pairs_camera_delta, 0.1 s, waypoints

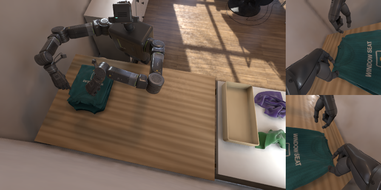R -508 -64 1004, 1 39 92, 54 77 -33, 15, tips 15 25 124, 15 68 126, 6 43 74, -10 40 66, -22 39 60. L -320 -27 986, 2 40 92, 86 -47 18, 16, tips 15 -25 124, 15 -69 126, 6 -44 75, -10 -40 66, -21 -39 60. Base. Camera 1070, -1 -40 -92

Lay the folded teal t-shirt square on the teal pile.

R: position x=+4 y=+27 z=+5 rotation rx=-1.6 ry=-2.6 rz=-8.1 grip=-1 thumb thumb_x=+0 thumb_y=+0 thumb_z=+0 index index_x=+0 index_y=+0 index_z=+0 middle middle_x=+0 middle_y=+0 middle_z=-1 ring ring_x=+0 ring_y=+0 ring_z=-1 little little_x=+1 little_y=+0 little_z=+0 | L: position x=-9 y=+26 z=+6 rotation rx=-0.4 ry=+1.6 rz=+7.9 grip=-1 thumb thumb_x=+0 thumb_y=+0 thumb_z=+0 index index_x=+0 index_y=+0 index_z=+0 middle middle_x=+0 middle_y=+0 middle_z=+0 ring ring_x=+0 ring_y=+0 ring_z=+0 little little_x=+0 little_y=+0 little_z=-1 | base forward=+0 left=+0 turn_left=+0.0
